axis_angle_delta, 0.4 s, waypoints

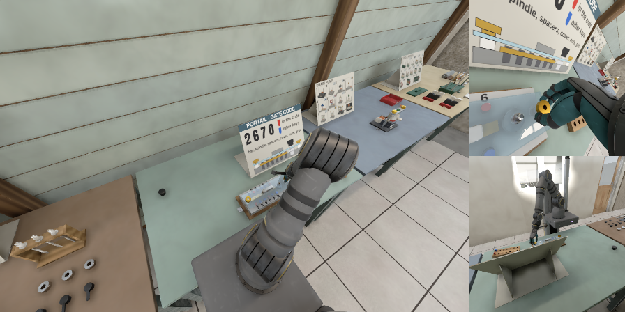R 298 -344 74, 0 4 -100, 59 -81 -3, 20, tips 12 23 104, 21 55 105, 4 56 105. Base. Camera 9 119 763, 59 -33 -74, -49 -87 0

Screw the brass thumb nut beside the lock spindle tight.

position: -0.1 -0.2 0.2; rotation: -0.04 0.05 -1.00 30.0; gripper: 0.5; thumb: 0.1 0.9 -0.2; index: -0.2 -0.5 -0.2; middle: 0.1 -0.6 -0.2
